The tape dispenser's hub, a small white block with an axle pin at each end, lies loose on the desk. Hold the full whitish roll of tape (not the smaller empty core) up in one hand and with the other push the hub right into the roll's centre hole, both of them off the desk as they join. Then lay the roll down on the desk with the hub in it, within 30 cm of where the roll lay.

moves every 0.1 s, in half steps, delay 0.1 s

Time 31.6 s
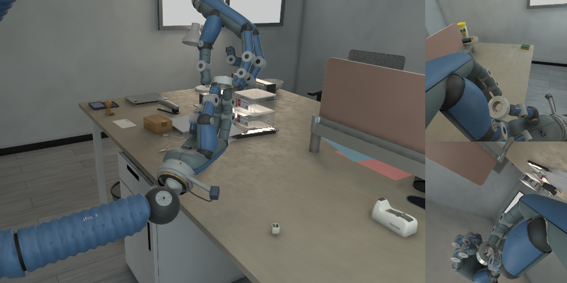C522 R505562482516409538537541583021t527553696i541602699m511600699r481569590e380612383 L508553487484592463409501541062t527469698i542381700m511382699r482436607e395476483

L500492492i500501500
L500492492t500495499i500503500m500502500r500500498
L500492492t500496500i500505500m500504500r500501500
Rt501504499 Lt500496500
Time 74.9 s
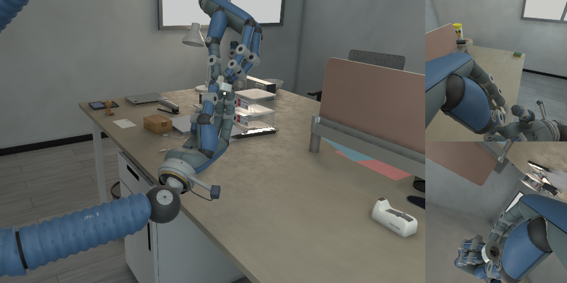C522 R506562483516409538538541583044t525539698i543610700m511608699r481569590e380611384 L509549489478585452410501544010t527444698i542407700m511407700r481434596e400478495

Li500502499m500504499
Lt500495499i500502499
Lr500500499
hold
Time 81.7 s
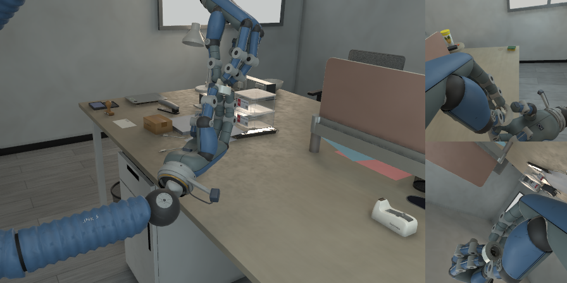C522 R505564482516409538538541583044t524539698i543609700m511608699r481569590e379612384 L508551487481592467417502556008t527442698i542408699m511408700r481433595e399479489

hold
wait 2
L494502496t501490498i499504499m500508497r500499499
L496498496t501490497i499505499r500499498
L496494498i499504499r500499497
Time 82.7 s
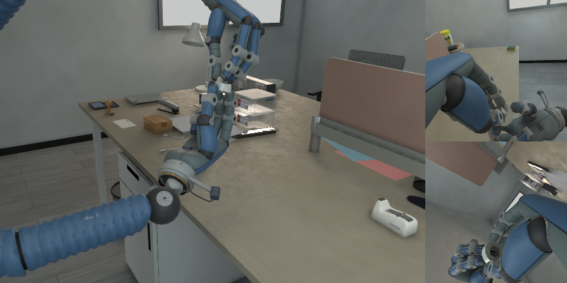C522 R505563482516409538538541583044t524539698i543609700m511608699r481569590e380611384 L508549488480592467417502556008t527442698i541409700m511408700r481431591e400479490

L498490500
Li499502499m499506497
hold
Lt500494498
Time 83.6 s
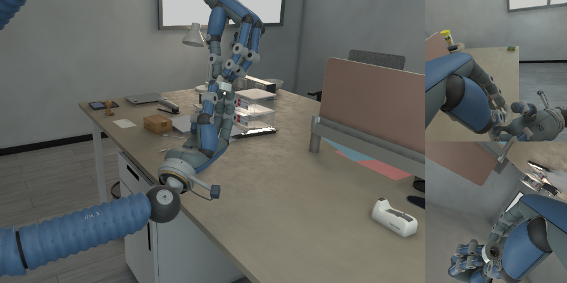C522 R506562483516409538538541583044t525539698i543609700m511608699r481569590e380611384 L509548488480592467417502556008t527443698i541408699m511409700r481431590e400479490

Lt500503500i500497500m500497500
Lt500504500i500496500m500496499
Lt500508500i500492500m500491500r500502504
Lt500515500i500485500m500484500r500503509
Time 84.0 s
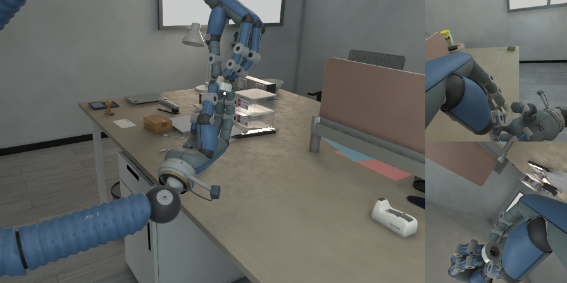C522 R506562483516409538538541583044t525539698i543609700m511608699r481569590e380611384 L509548488480592467417502556014t527445698i541405699m511406700r481431590e400479490

Lt499521500i500482500m500481500r500504510
Li500485500m500485500r500501509
Lr500501507
hold
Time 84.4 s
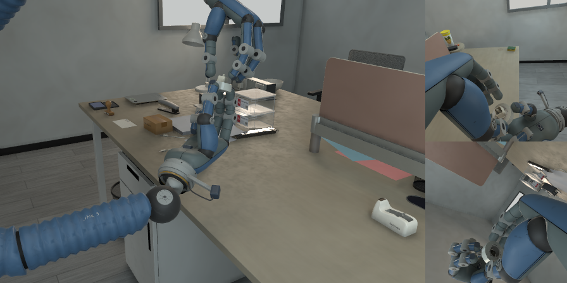C522 R506562483516409538538541583044t525539698i543609700m511608699r481569590e380611384 L509548488480592467417502556054t526466698i541386699m511385700r481435602e400479490

hold
Lr500500501
hold
L494500498
L494504496
L492510492
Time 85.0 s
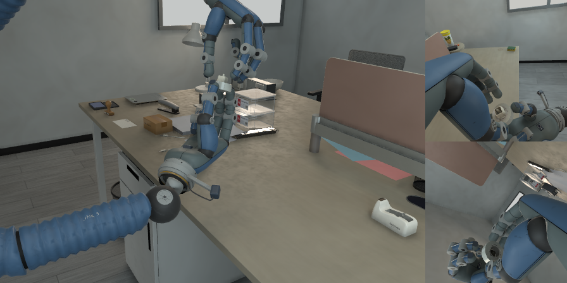C522 R506562483516409538538541583044t525539698i543609700m511608699r481569590e380611384 L508548488480592467417502556060t526469698i542383699m511382700r481436606e400479490

L492514490
L489518488500500498500
L490518490
L492518490
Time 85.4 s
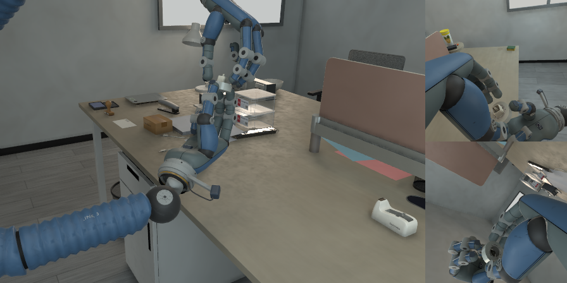C522 R506562483516409538538541583044t525539698i543609700m511608699r481569590e380611384 L508551487480592467417502556060t526469698i542383699m511382700r481436606e399479489

L494512492500498498500
L494508492
hold
hold
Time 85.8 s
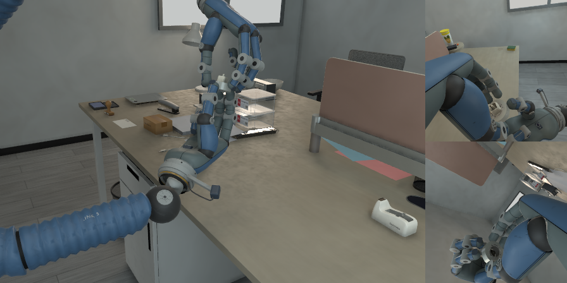C522 R506562483516409538538541583044t525539698i543609700m511608699r481569590e380611384 L507554486481592466417503555060t526469698i541383699m511382700r481436606e399478487

hold
hold
hold
hold
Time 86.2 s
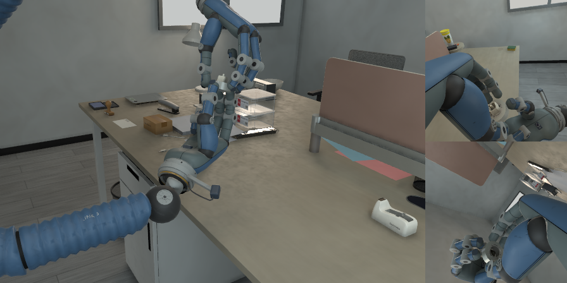C522 R506562483516409538538541583044t525539698i543609700m511608699r481569590e380611384 L507554485482592467417503555060t526469698i541383699m511382700r481436606e398478487

hold
hold
hold
hold
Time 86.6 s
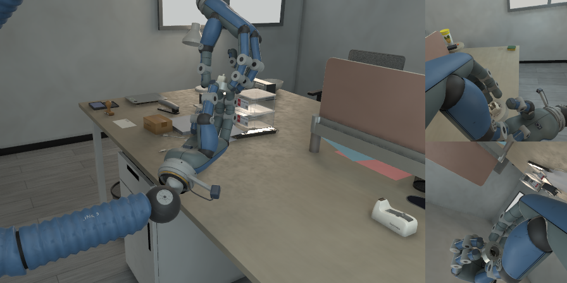C522 R506562483516409538538541583044t525539698i543609700m511608699r481569590e380611384 L507554486481592467417503555060t526469698i541383699m511382700r481436606e398478487

hold
hold
hold
hold
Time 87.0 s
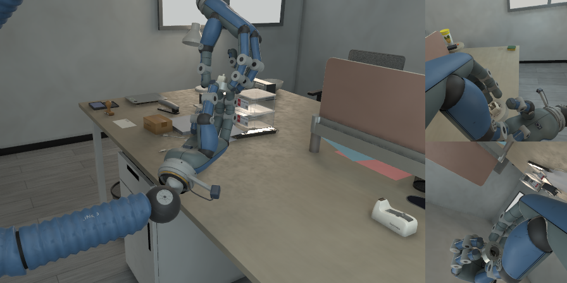C522 R506562483516409538538541583044t525539698i543609700m511608699r481569590e380611384 L507554486481592467417503555060t526469698i541383699m511382700r481436606e398478487

L498498498t500499500m500501499
Lt501495500i500501500m500503499r500500498
Lt500495500i500504500m500505500r500500501
Lt500496500r500500501
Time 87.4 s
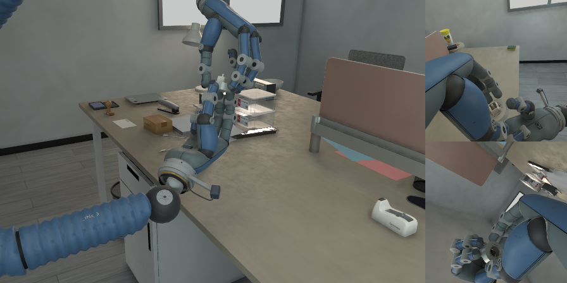C522 R506562483516409538538541583044t525539698i543609700m511608699r481569590e380611384 L507554486481592467417503555058t526467698i542383699m511384699r481436606e399479487

Lt500496500i500504500m500504500
Li500504500m500505500
Lt500502500
Li500504500m500499500
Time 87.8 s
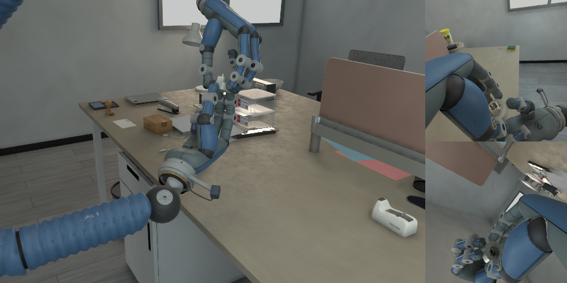C522 R506562483516409538538541583044t525539698i543609700m511608699r481569590e380611384 L507555486481592467417503555049t527463698i541388699m511389699r481436607e399479487

Lt500496499i500501500m500501499r500500499
Lt501490499i500502500m500504499r500499496
Lt501486498i499504499m500506498r500500495
Lm500506498r500500495
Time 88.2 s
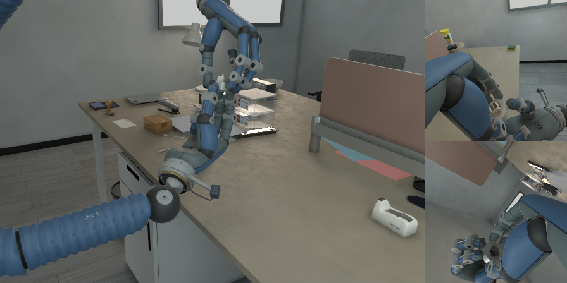C522 R506562483516409538538541583044t525539698i543609700m511608699r481569590e380611384 L507555485481592467417503555047t527462698i542389700m511389699r481435605e399479487

Lt501488498i499506499m500507498r500500495
Lr500499495
Lr500499496
Lt501487498m500507498r500499496
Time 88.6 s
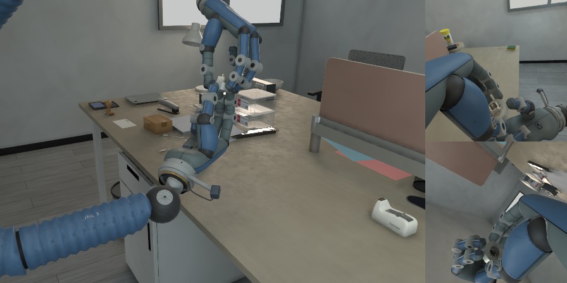C522 R506562483516409538538541583044t525539698i543609700m511608699r481569590e380611384 L507555486481592467417503555046t527461698i541390700m511389699r481435598e399479487

Lr500499496
Lr500499496
hold
Lm500508498r500498497
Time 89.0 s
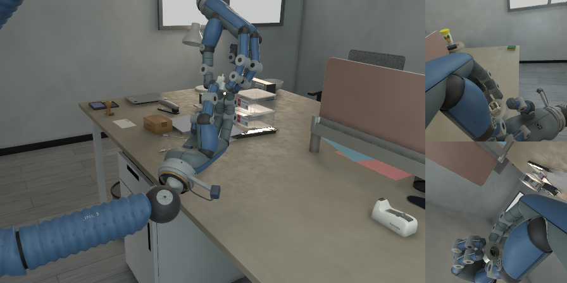C522 R506562483516409538538541583044t525539698i543609700m511608699r481569590e380611384 L507554486481592467417503555045t527461698i541390700m511389699r481433593e399479487

Rt504525495i498487497m499490497r500499502
Rt503514497i498495498m500497498r500497507
Rt502501499i499503499m500504500r500498508
Rt502496500i499505499m500507500r500497511
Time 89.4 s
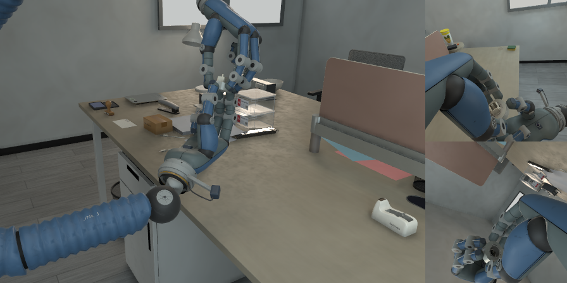C522 R506562483516409538538541583044t525538698i542610700m511608699r482567593e380611384 L507554486481592467417503555045t527461698i541390700m511390700r481431590e399479487

Ri500504500m500506501r500498510
Rt501496500i500503500
Rt500499500i500501500m500501500r500500503
hold
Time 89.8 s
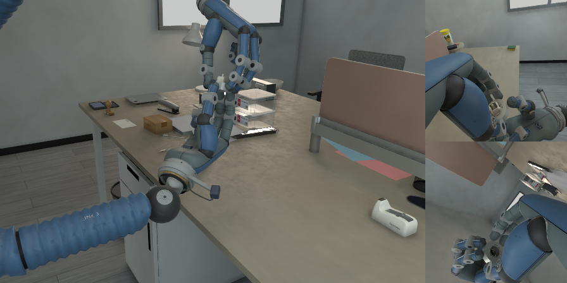C522 R506562483516409538538541583054t527535698i542615700m511615700r482564605e380611384 L507555486481592467417503555045t527461698i541390700m511390700r481431590e399479487

Rr500500501
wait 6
L496494500498500498500
L496492504
L496488506496498496500
L496488506494498496500
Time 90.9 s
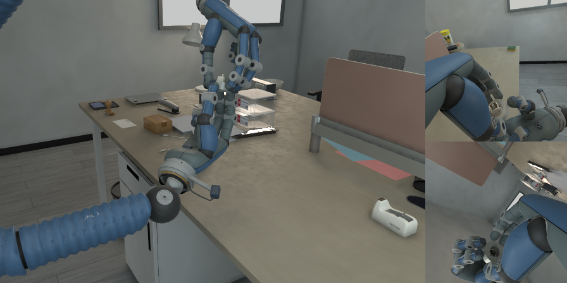C522 R506562483516409538538541583055t526534698i542615700m511615700r482564607e380611384 L507554486482592466417504555045t527461698i541390700m511390700r481431590e398478487

L494488504494498496500
L496492502
L496494502498498498500
hold
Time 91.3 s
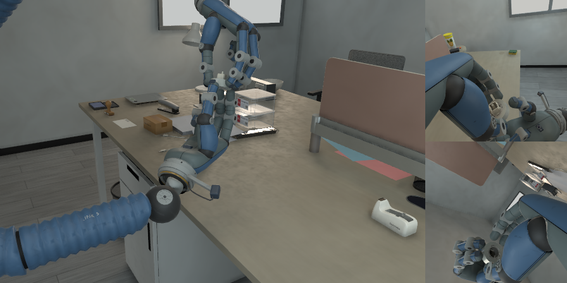C522 R506562483516409538538541583055t526534698i542615700m511615700r482564607e380611384 L507553487484591463416507554045t527461698i541390700m511390700r481431590e398477489

hold
hold
hold
hold
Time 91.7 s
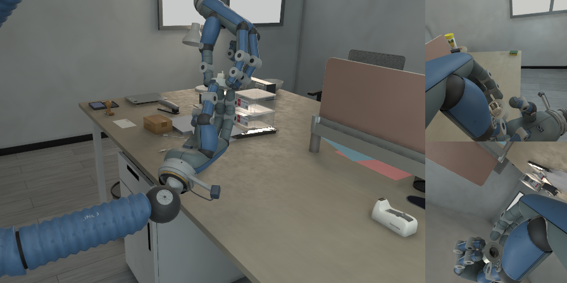C522 R506562483516409538538541583055t526534698i542615700m511615700r482564607e380611384 L507553487485591462416508554045t527461698i541390700m511390700r481431590e397477489

hold
R494494496
hold
hold
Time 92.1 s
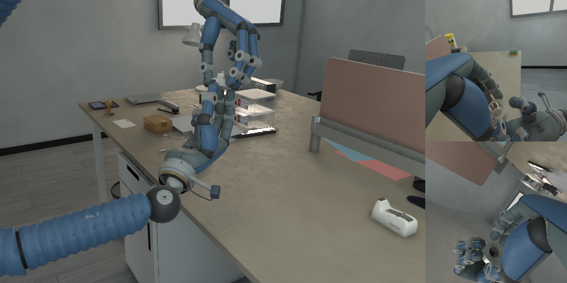C522 R506562483516409538538541583055t526534698i542615700m511615700r482564607e380611384 L507553487485591462416508554045t527461698i541390700m511390700r481431590e397477489

hold
L496494496
L496494496498500500500
Lt500488498m500507498
Lt500489498
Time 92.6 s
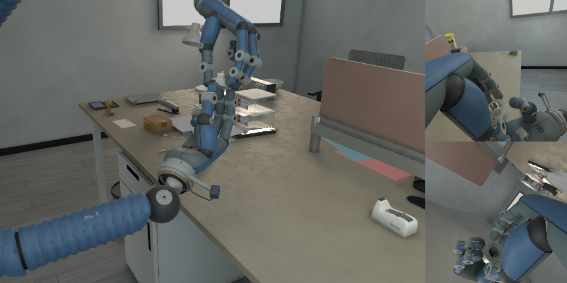C522 R505562482516409538538541583055t526534698i542615700m511615700r482564607e380611383 L507553487485591462416508554045t527461698i541390700m511390700r481431590e397477489

Li500505499
Rt500505500i500496500m500495500
hold
Rt500505500i500496500m500495500
Rt499500500i500501500m500499500
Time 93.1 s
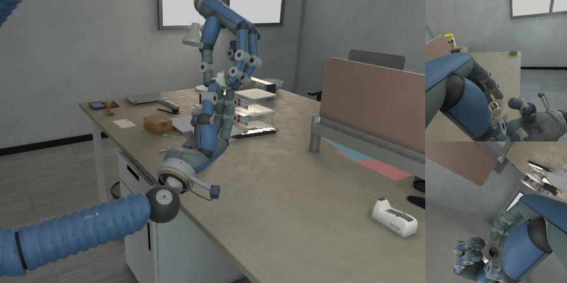C522 R505562482516409538538541583048t527538698i542612700m511611700r482564607e380611383 L507553487484591462416508554046t527461698i542390700m511390700r481431590e398477489

Rt500503500i500499500m500498500r500500498
Rt500505499i500497500m500497499r500500496
Rr500500495
Rt500505499m500497499r500500495
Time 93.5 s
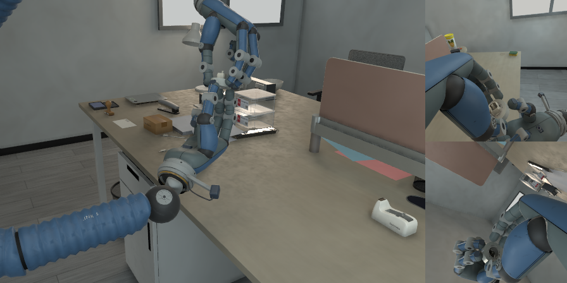C522 R505562482516409538538541583045t526540698i542611700m511610700r482564605e380611383 L507553487484591462416508554046t527461698i542390700m511390700r481431590e398477489

Ri500498499r500501496
Rr500501497
Rt501504500i499498500r500501498
Rr500501498
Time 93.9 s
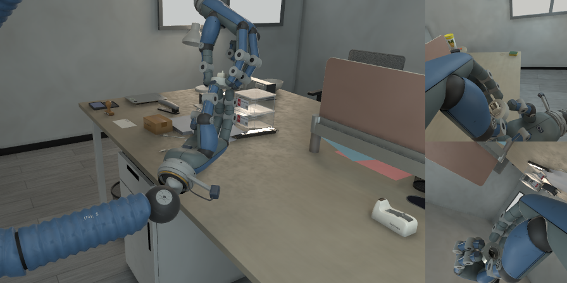C522 R505562482516409538538541583041t526542698i542609699m511608699r482565599e380611383 L507553487484591462416508554046t527461698i542390700m511390700r481431590e398477489

Rm500498500 L496496498
Rt500504499i500497500m500497500
Rr500500499
Rr500501498
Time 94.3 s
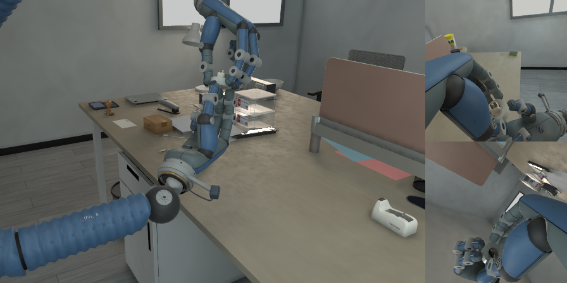C522 R505562482516409538538541583039t526543698i541609700m511608699r481566597e380611383 L507552487484591461416508553045t527461698i542390700m511390700r481431590e397477489

Rt500502500
Rr500500501
Rt500501500r500499503
Rr500499504
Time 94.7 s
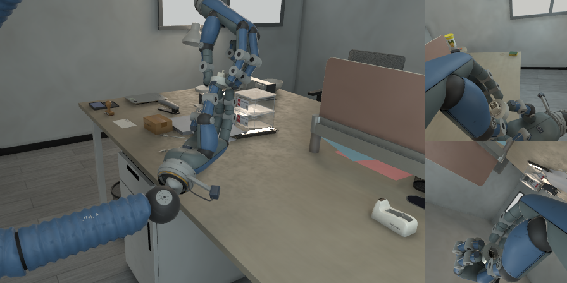C522 R505562482516409538538541583038t526544698i542608700m511607699r482567596e380611383 L507552487484591461416508554045t527461698i542390700m511390700r481431590e397477489

R496492498r500499504
Rt501500500r500499503
Ri500499500m500499500r500499503
hold
R496492496r500500502
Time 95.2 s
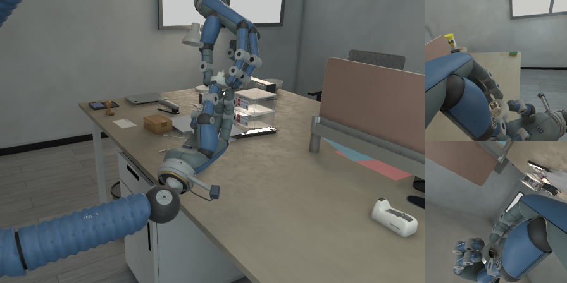C522 R505562482516409538538541583038t526543698i542608700m511607699r482565602e380611384 L507552487484591461416508554045t527461698i542390700m511390700r481431590e397477489

Rr500500502
hold
R496492498
Rr500500501
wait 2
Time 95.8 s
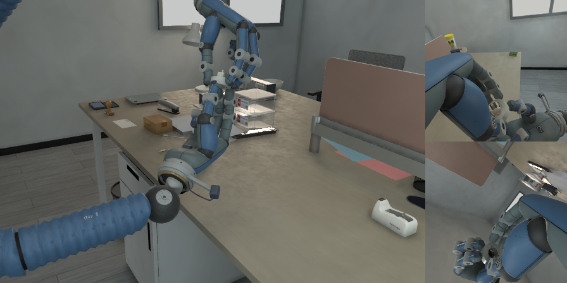C522 R505562482516409538538541583038t526543698i542608700m511607700r482565604e380611383 L507552487485591461416508553045t527461698i542390700m511390700r481431590e397477489

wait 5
Rt500499500
Rt500497500i500501499m500502500r500500501
Rt500494500i500504499m500505500
Rt500493500i500506500m500507500r500500502
Rt500495500m500506500r500500501
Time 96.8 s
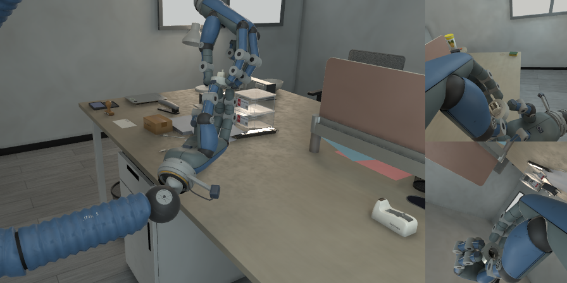C522 R505562482516409538538541583043t526540698i542610699m511609700r482565606e380611383 L507552487484591461416508554045t527461698i542390700m511390700r481431590e397477489

hold
Rm500501500
hold
hold
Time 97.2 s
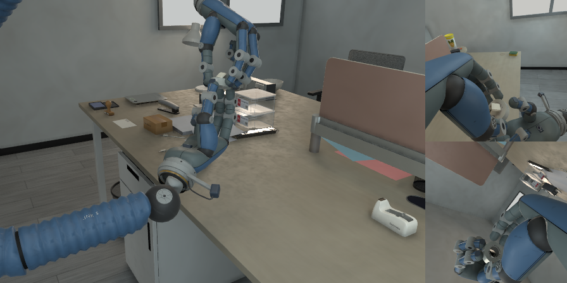C522 R505562482516409538538541583053t526536698i542614700m511615700r482565607e380611383 L507553487484591462416508553045t527461698i542390700m511390700r481431590e398477489

hold
hold
hold
R496498496
hold
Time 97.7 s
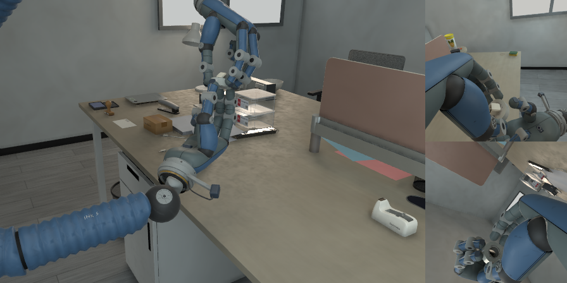C522 R505562482516409538538541583053t526535698i542614700m511615700r482565607e380611383 L507553487484591462416508554045t527461698i542390700m511390700r481431590e397477489

hold
hold
hold
hold
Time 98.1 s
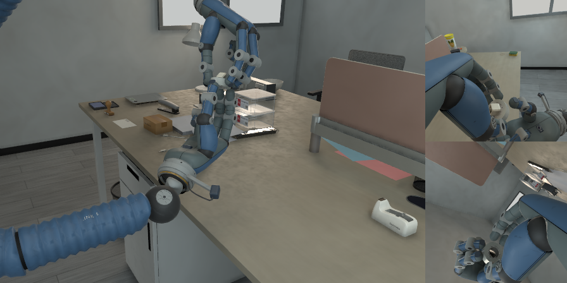C522 R505562482516409538538541583053t526535698i542614700m511615700r482565607e380611383 L507553487485591462416508554046t526462698i542390700m511390700r481431590e397477489

hold
Lt501489498
hold
L496496496502500500500
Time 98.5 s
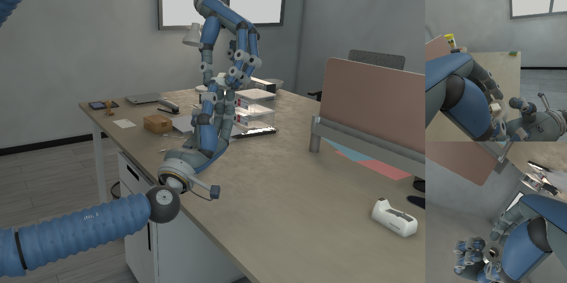C522 R505562482516409538538541583053t526535698i542614700m511615700r482565607e380611383 L507553487485591462416508554046t526462698i542391700m511390700r481431590e397477489

L496496496504500498500
L496496494506500496500
L494496492508500494500
L494496492510498494500
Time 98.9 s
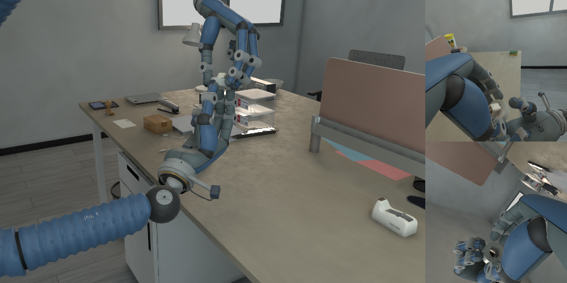C522 R505562482516409538538541583053t526535698i542614700m511615700r482565607e380611383 L507553487485592463416508554046t526462698i542391700m511390700r481431590e397476488

hold
L496496496506500496500
hold
hold
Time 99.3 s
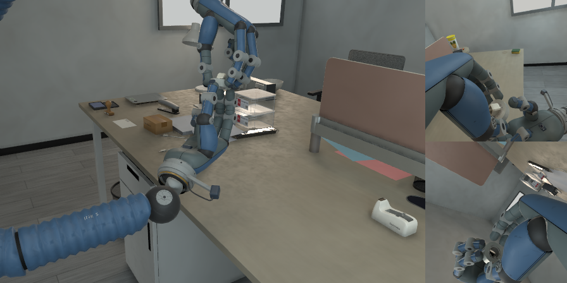C522 R505562482516409538538541583053t526535698i542614700m511615700r482565607e380611383 L507553486488594467416509553046t526462698i542391700m511390700r481431590e395475484

hold
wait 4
Rt500501500i500498500m500498500
Rt500505500i500494500m500495500 L496496498
Rm500495500
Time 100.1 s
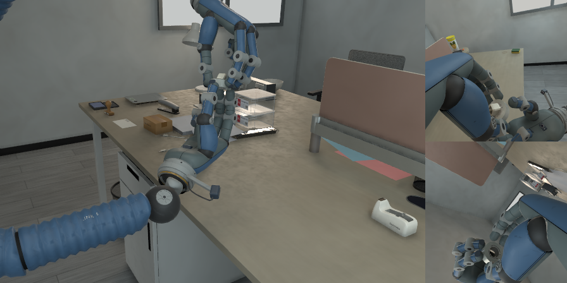C522 R505562482516409538538541583051t526536698i542613700m511614700r482565607e380611383 L507553486489594467416509554046t526462698i542391700m511390700r481431590e395475484

Rt500504500i500494500m500495500
Rt500498500i500500499m500495500
Rt501502499i500498499m500499499r500500499 L496496498
Rt501507499i499496499m500499499r500500496
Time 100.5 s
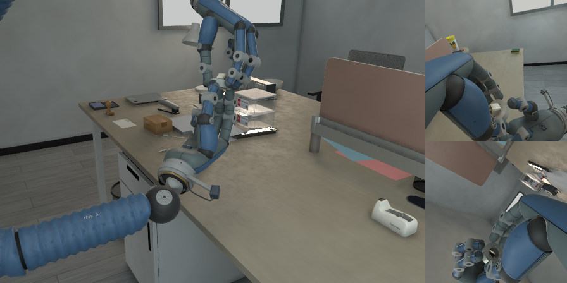C522 R505562482516409538538541583046t526537698i542610700m511609700r482565607e380611383 L507553486489594467416509554046t527462698i542391700m511390700r481431590e395475484

Rt501511498i499495499m500497498r500500495
Rt501508499m500497499r500500495
Rt500504500i500497500m500498500r500500495
Rm500499500r500501495
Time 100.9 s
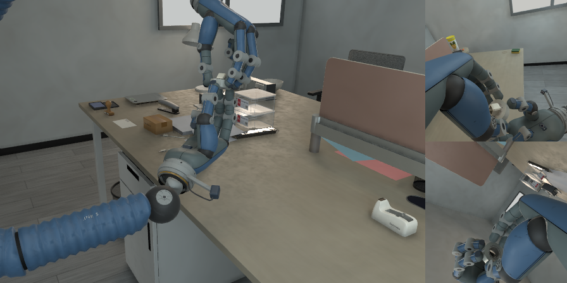C522 R505562482516409538538541583043t526540698i542609699m511609699r482565601e380611383 L507553486489594467416509554046t527462698i542391700m511390700r481431590e395475484

hold
hold
Rt501506499i499495499m500497499r500501500 L496496498
L496494498
hold
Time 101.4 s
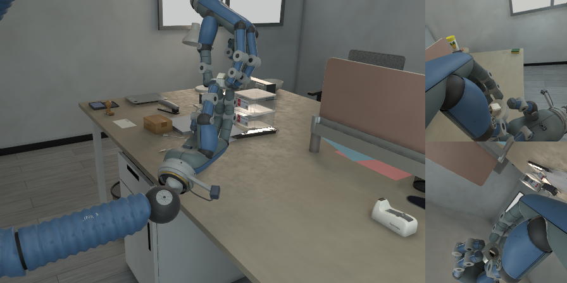C522 R505562482516409538538541583043t526539698i542609700m511609699r482566597e380611383 L507553486489594467416509554046t527462698i542391700m511390700r481431590e395475484

hold
hold
hold
hold
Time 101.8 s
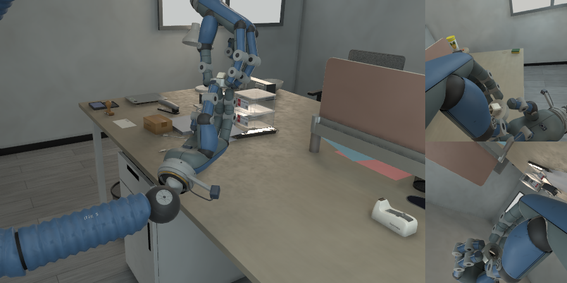C522 R505562482516409538538541583041t526540698i541607700m511608699r482567597e380611383 L507553486489594467416509554046t527462698i542391700m511390699r481431590e395475484

Ri500498500m500498500r500500499
Rt500505499r500500498
Rt500504499m500499500
Rt500501500i500499500r500500501
Rt500499500i500501500m500501500
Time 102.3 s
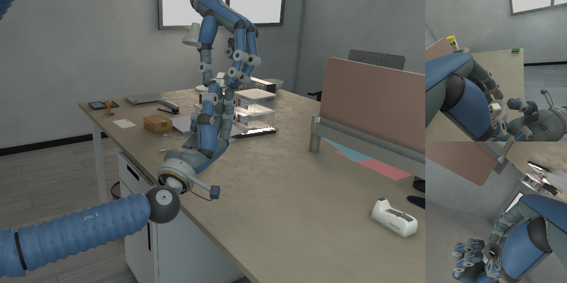C522 R505562482516409538538541583041t526540698i542606700m511608699r482567595e380611383 L507553486489594468416509554046t527462698i542391700m511390699r481431590e395475484

Rt500498500i500502500m500503500
Rt500497500i500504500m500504500
Rt500496500i500505500m500505500
Rm500503500
